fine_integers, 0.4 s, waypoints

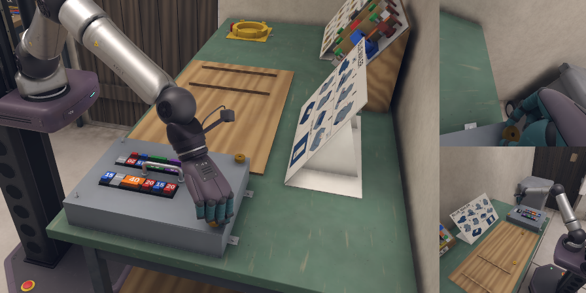R 683 -343 89, 0 1 -100, 76 -65 0, 8, tips 16 30 125, 19 61 126, 7 45 70, -10 41 62, -22 41 56. Base. Camera 844 -919 672, -21 80 -56, 96 26 1
68347,-34268,8925,-28445,-13199,-41,829,1599,3006,12508,1933,6124,12555,693,4545,6982,-1017,4149,6153,-2162,4075,5593,0,0,0

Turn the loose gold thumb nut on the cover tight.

68252,-34341,8926,-28452,-13176,-17,1488,1750,2520,12466,1469,6747,12572,692,4540,6986,-1023,4142,6115,-2157,4081,5554,-3,2,-4
